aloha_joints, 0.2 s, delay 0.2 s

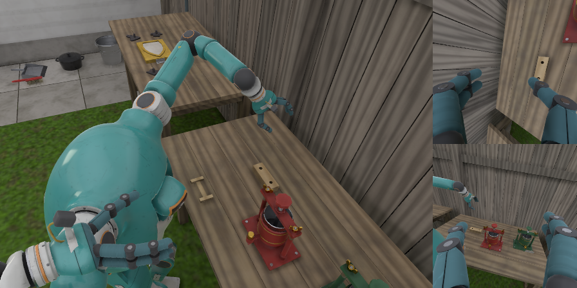R joints 25 75 89 144 -54 83 -63, 185 -252 1336, 77 63 -10, 64 -74 21, 126, tips 0 -75 146, 12 74 147, -12 74 147. L joints 116 101 -91 129 -106 72 -91, 477 357 1116, 62 17 -76, -63 -47 -62, 80, tips 0 50 146, 12 -47 147, -12 -48 147. Torso joints 470. Base. Camera 321 -510 1794, -6 72 -70, 99 13 5
[2.032, 1.764, -1.581, 2.254, -1.859, 1.264, -1.584, 0.64, 0.000, 0.050, 0.146, 0.012, -0.047, 0.147, -0.012, -0.048, 0.147, 0.443, 1.317, 1.557, 2.509, -0.951, 1.449, -1.100, 1.00, 0.000, -0.075, 0.146, 0.012, 0.074, 0.147, -0.012, 0.074, 0.147, 0.470, 0.000, 0.000, 0.000]

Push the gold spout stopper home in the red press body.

done
